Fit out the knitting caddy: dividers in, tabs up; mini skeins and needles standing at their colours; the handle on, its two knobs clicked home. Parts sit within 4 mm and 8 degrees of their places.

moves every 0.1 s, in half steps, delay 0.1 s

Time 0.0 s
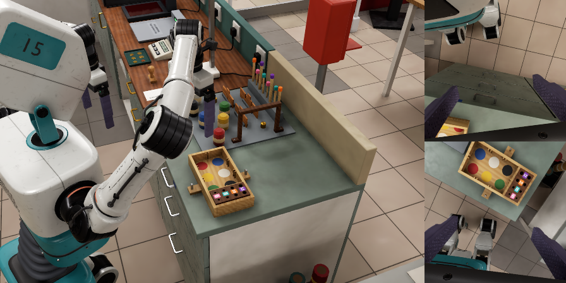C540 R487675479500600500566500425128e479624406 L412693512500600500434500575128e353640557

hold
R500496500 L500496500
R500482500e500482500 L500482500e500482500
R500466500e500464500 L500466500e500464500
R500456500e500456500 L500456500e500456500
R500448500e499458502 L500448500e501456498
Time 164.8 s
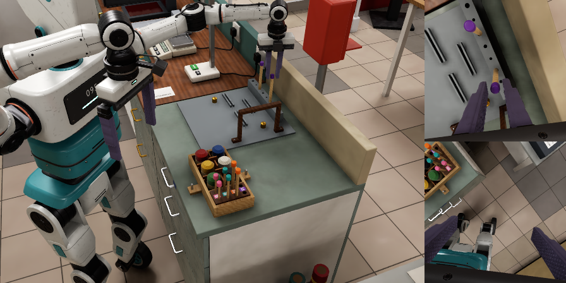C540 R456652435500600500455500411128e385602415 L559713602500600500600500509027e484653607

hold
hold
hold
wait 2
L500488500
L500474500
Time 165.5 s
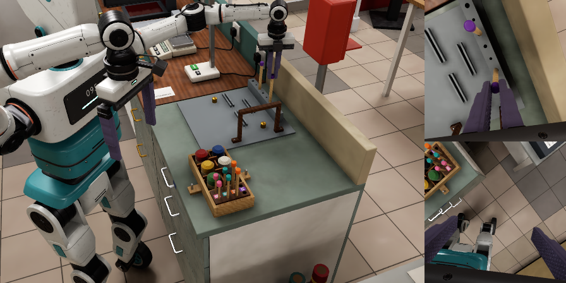C540 R456652435500600500455500411128e385602415 L559713602500600500600500509014e484653607

L500452500
L498434499
L488428498
L474436496
L450460491500502500500
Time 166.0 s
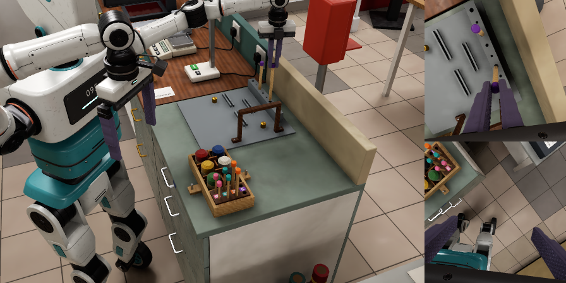C540 R456652435500600500455500411128e385602415 L558699602500600500600500509014e485648605

L426480485499504502500
L413492473499506502500
L406496459499506502500
L406496444497504503500
L412496433499504504500e474510525
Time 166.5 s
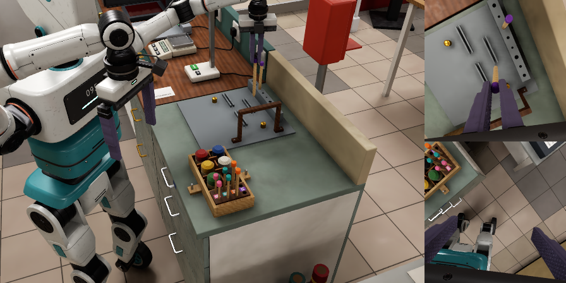C540 R456652435500600500455500411128e385602415 L538692596501600501600499505014e472653621

L424498422499506504500e488502511
L434498414497506503500e501496498
L446498404497506503500e515488486
L456496397499506502500e525476474
L469498395499506502500
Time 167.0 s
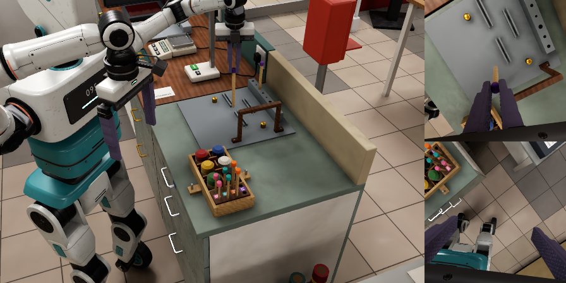C540 R456652435500600500455500411128e385601415 L518691574501600501600499500014e470653623

L479496392499506502500
L486496390
L491498390499504502500
L498496391497506500500e540466429
L504496393497506500500e535464422
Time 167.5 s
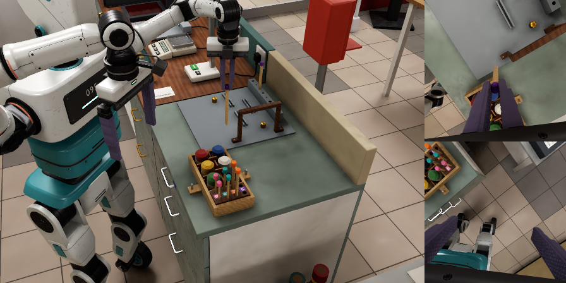C540 R456652435500600500455500411128e385601415 L513690545500600501600500495014e481644608

L509498394497506500500
L513500393498506499500
L517500394498506499500
L521500395
L524500395498504499500e514486397
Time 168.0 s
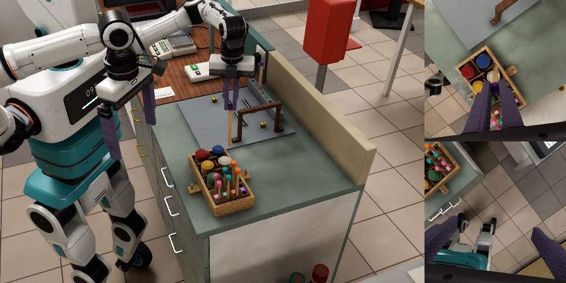C540 R456652435500600500455500411128e385602415 L515690515499600501599501490014e491637584

L526500396498506499500e507488393
L529506401498506499500
L529516407500506497500
L528526421500504497500
L525532437
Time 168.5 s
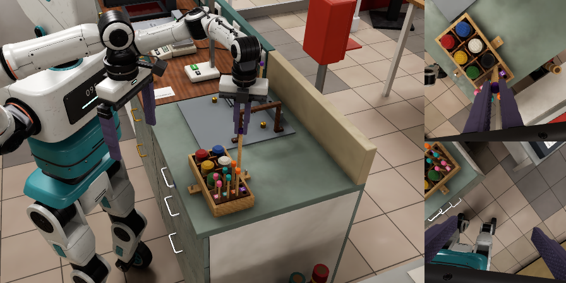C540 R456652435500600500455500411128e385601415 L522691487499600501599501485014e492637553

L518532460498502499500
L511526481
L505514494
L501504498
hold
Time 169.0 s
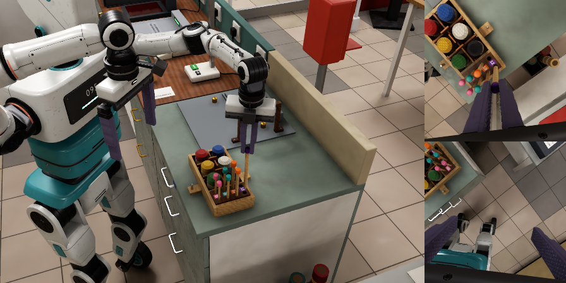C540 R456652435500600500455500411128e385601415 L526698477500600501599501483014e491641542

hold
L500508500
L498518499
L498522499
L500526500
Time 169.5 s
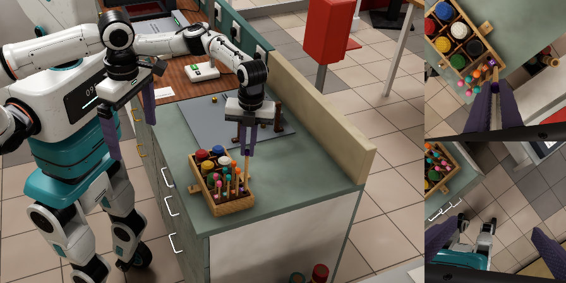C540 R456652435500600500455500411128e385601415 L526701476500600501599500483014e491642542

L500536500e503510505
L500542500
L500536500
L500528500
L502514501
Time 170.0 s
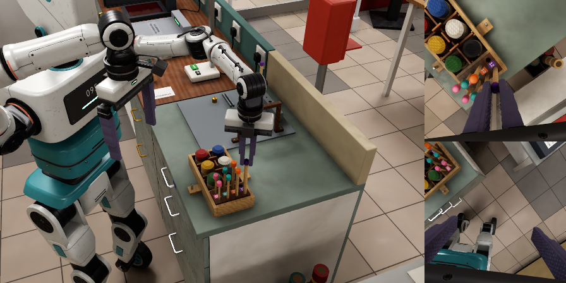C540 R456652435500600500455500411128e385602415 L526710476500600501599501483014e493646543

L502504501
hold
hold
L500500500500500500510
L500500500500500500508
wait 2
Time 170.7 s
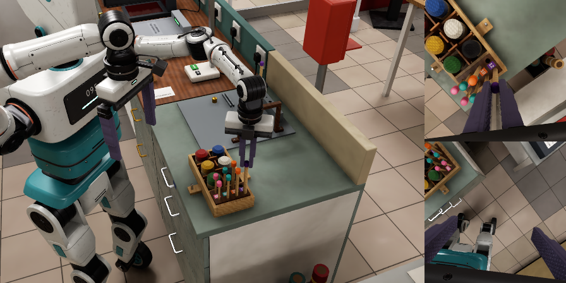C540 R456652435500600500455500411128e385602415 L526712477500600501599500483022e493647543

L500498500
L500488500
L500474500
L501458508
L502448520500500500505
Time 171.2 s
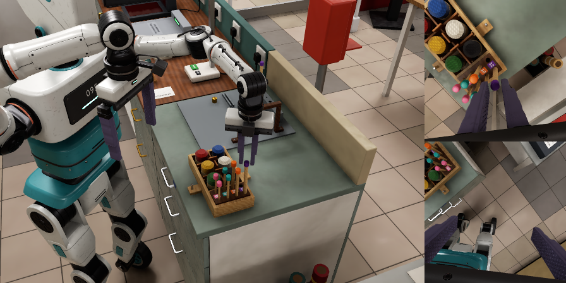C540 R456652435500600500455500411128e385602415 L526708477500600501599500483022e493646543

L508460543
L511478567502500501500e508482559
L514492588503500500500e510486574
L517498601503500500500e507494590
L518502605e504502590
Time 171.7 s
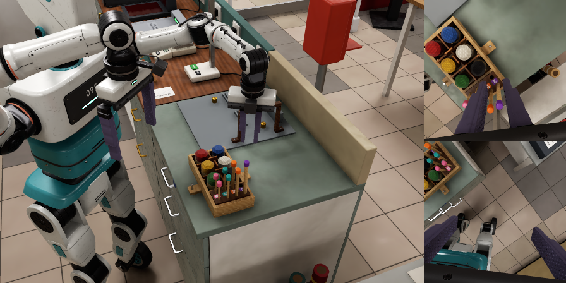C540 R456652435500600500455500411128e385602415 L529700494500600502599500483027e494641556

L518500605503500500500e498504585
L515500605504500501500e492504580
L515502605504500501500e489506577
L517502604e486508575
L518502605503500500500e483508569
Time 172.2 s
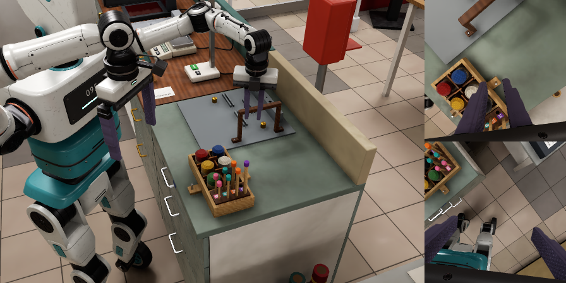C540 R456652435500600500455500411128e385601415 L534700523500600504599500483027e493642581

L518500605
L517498604503500500500
L517500604506500500500
L518502605
L518500605503500500500
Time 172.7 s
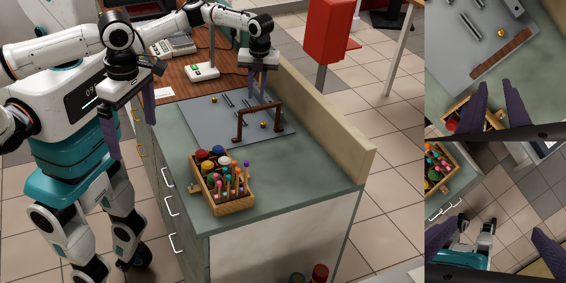C540 R456652435500600500455500411128e385601415 L539701552501600506599500483027e487646600

L517500606503500500500e470506548
L517500604504500498500
L517500604
L517502604503500500500
L518502605504500501500
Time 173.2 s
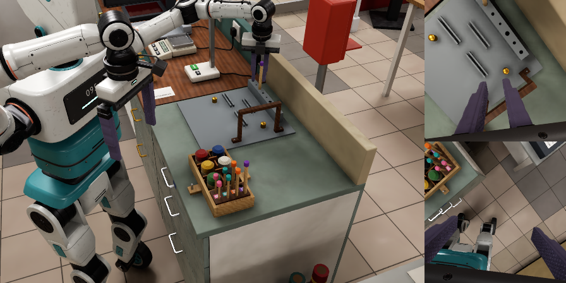C540 R456652435500600500455500411128e385601415 L543701582501600508599500483027e480649612

L518502605
L518500605504500498500
L517500604
L517502601504500498500e491498508
L516506590
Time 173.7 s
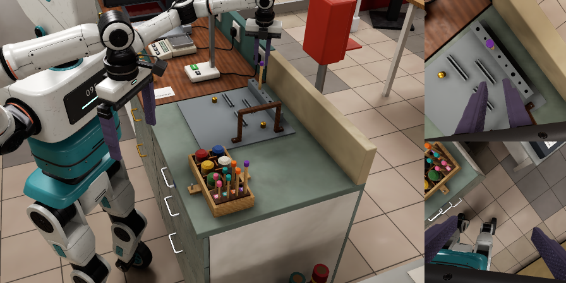C540 R456652435500600500455500411128e385601415 L548701611501600510599501483027e476652618

L513508574504500498500
L510512550
L507512529
L504508511
hold
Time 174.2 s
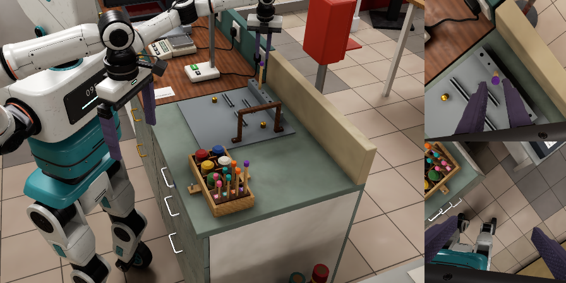C540 R456652435500600500455500411128e385601415 L551704626502599512599500483027e476652617

L500500500
hold
L500504500
L502524501
L502544504
L502540504
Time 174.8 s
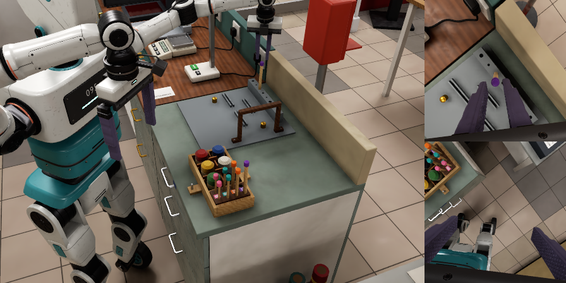C540 R456652435500600500455500411128e385601415 L551706626502599512599500483027e476653618

L500524503
L500510500
hold
hold
L500498500500500500473
hold
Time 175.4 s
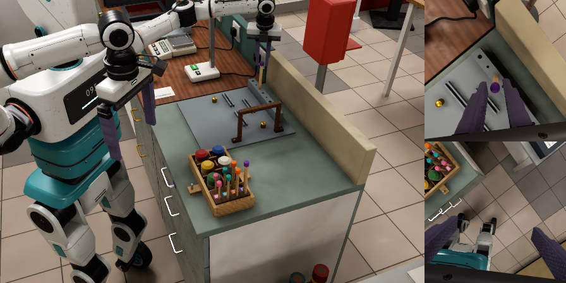C540 R456652435500600500455500411128e385601415 L551712627502599512599500483027e475655619

L500500500
hold
hold
hold
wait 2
L500488500
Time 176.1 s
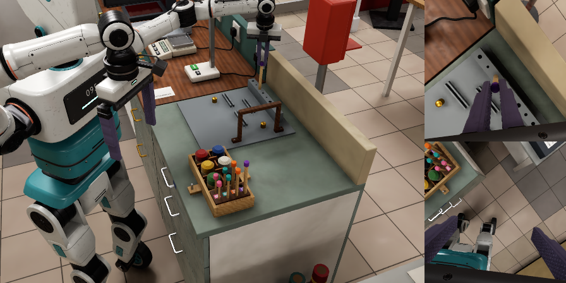C540 R456652435500600500455500411128e385601415 L551712627502599512599500483014e475655619

L500474500
L500452500
L501434498
L509428492
L521434481
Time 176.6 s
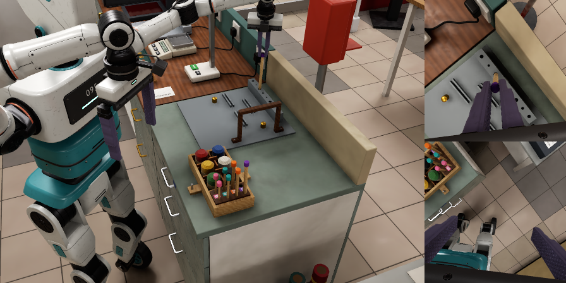C540 R456652435500600500455500411128e385601415 L551700627502599512599500483014e476652617

L538458462e540464434
L552484439501500498500e544474424
L556496419502500494500e537488432
L549500405501500493500e527494444
L542500399499500492500
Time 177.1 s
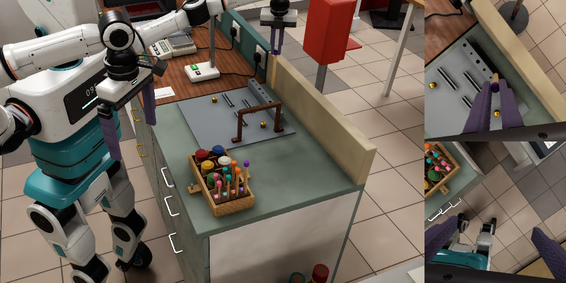C540 R456653435500600500455500411128e385601415 L563693611504599513599498483014e487645600

L534500395498500490500
L526500393498500490500
L520500391498500490500
L514500391498500490500
L510500390498502490500
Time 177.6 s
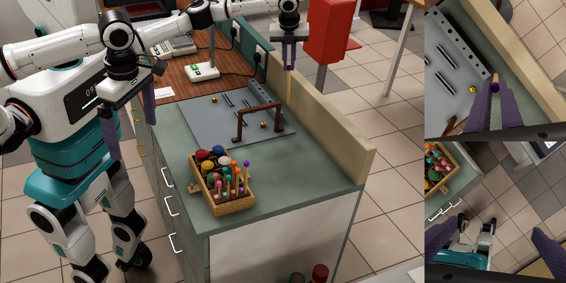C540 R456652435500600500455500411128e385601415 L571693581513598512598489483014e491644590

L506500392498502493500e507494467
L500500392498500493500e511488459
L493500391
L490500392
L484500392
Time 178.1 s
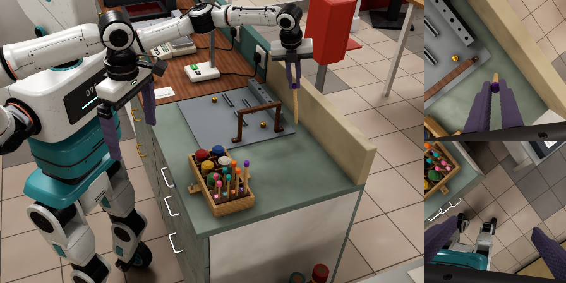C540 R456652435500600500455500411128e385601415 L571693551519598511597483483014e493643580

L479500392500500503500
L472500394500500506500
L468500396499500507500e497494421
L461502398499500507500e492492423
L452500402501500508500
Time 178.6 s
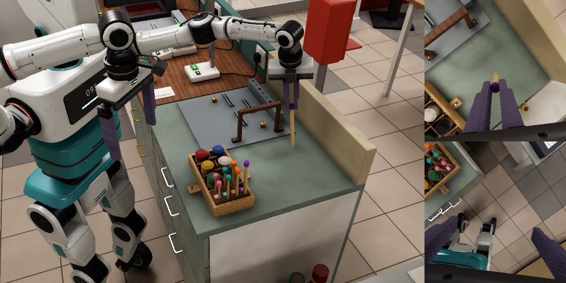C540 R456652435500600500455500411128e385601415 L563693521515598511598487483014e495642560

L444500405501500508500
L439500408499500510500
L432500416499500510500
L423500424501500508500
L412500433501502508500e493490489
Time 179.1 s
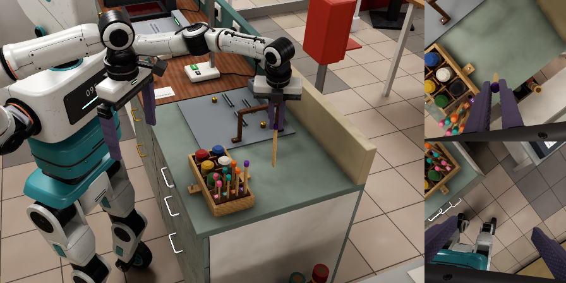C540 R456652435500600500455500411128e385602415 L546693496506599512599496483014e491642541

L408502445499502507500e500488503
L418508464500500506500e503494515
L432518478
L457522489
L480522496
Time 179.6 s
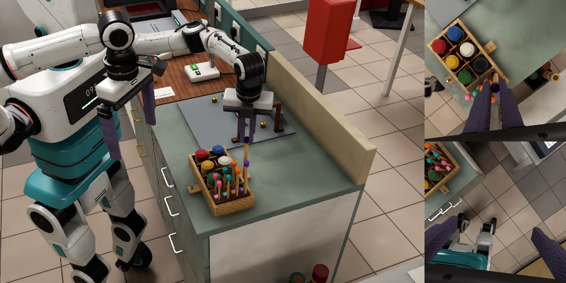C540 R456652435500600500455500411128e385601415 L525696484503599513598500483014e491640543

L493514499
hold
hold
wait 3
L503500500
hold
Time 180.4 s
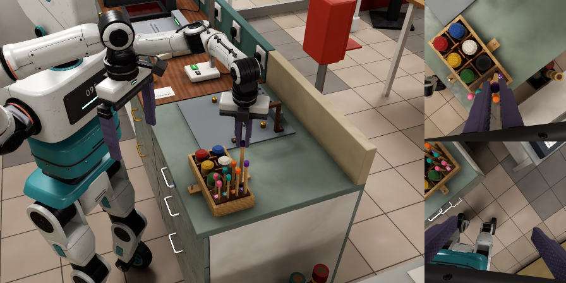C540 R456652435500600500455500411128e385601415 L523698484502599512598500483014e492642544

hold
hold
L500498500501500498500
L499500502504500498500
L499508502
L500518500
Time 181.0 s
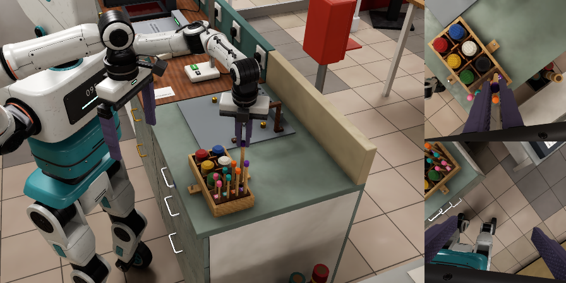C540 R456652435500600500455500411128e385601415 L523698484503599514599500483014e491642543

L500524500
L500526500
L500534500
L500542500
L500538500
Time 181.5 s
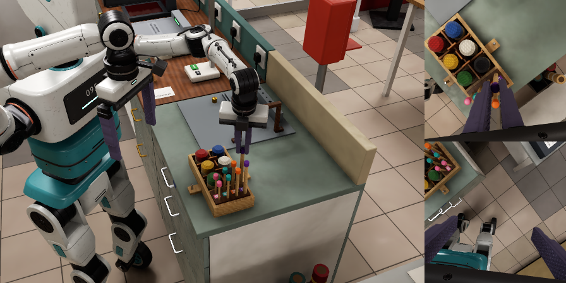C540 R456652435500600500455500411128e385601415 L523706484503599514598500483014e493645544

L500528500
L500514500
L500504500
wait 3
L500500500500500500510
L500500500500500500508
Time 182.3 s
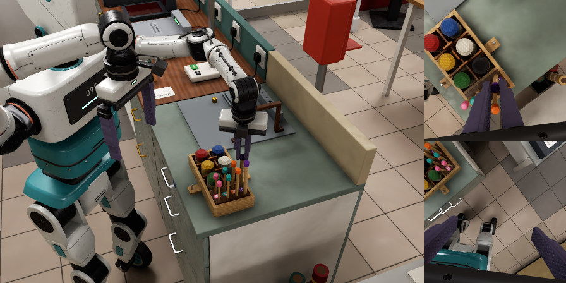C540 R456652435500600500455500411128e385601415 L523711484503599514598500483014e494648544

hold
hold
L500498500
L500486500e496486502
L500472500
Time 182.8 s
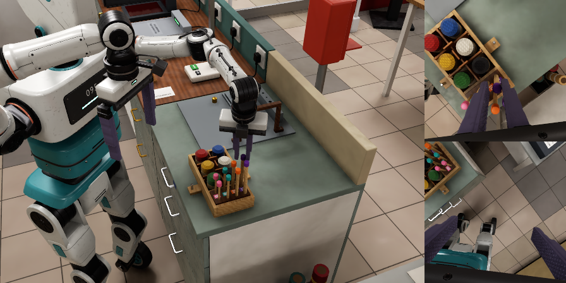C540 R456652435500600500455500411128e385601415 L523711484503599514599500483022e494648545

L502458507500502500500
L506450518498506499514
L513464537497514500500
L520484557499522502500
L524500573497528503500
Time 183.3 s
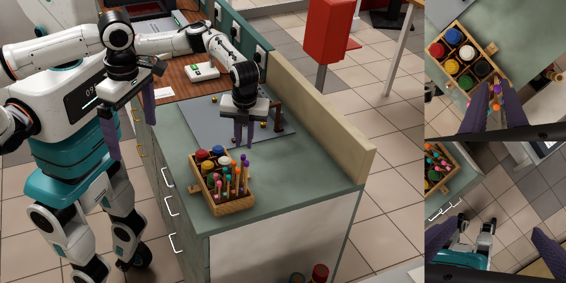C540 R456652435500600500455500411128e385601415 L525701489504599513597499477030e493643549

L526510583496532502500e509504592
L528514587496534502500e503506592
L528514587496534502500e500514587
L528514587497534503500e495516580
L528514587496534505500e490516576
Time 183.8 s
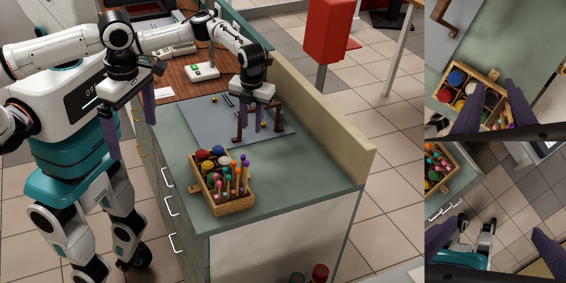C540 R456652435500600500455500411128e385601415 L532703511506600508586499449036e495645573

L527514589496534505500e488514569
L527514589497534503500
L528514587497534503500
L528514587499534504500
L527514589499534504500
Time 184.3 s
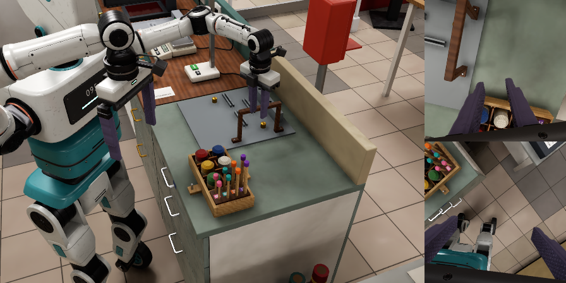C540 R456652435500600500455500411128e385601415 L540707536504600502565499424036e491650592

L527514586497534503500
L523514578497530503500
L521512565500526503500
L515510547502520501500e491498513
L508508531502512501500
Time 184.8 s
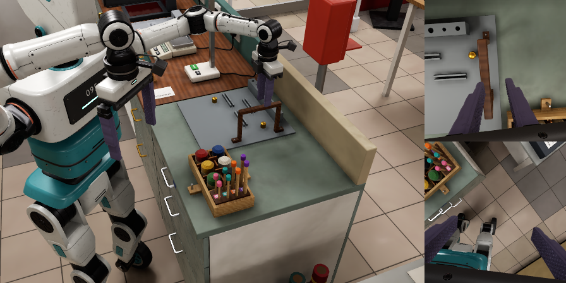C540 R456652435500600500455500411128e385601415 L547711558500600500540500408036e487654603

L504504514
hold
hold
hold
hold
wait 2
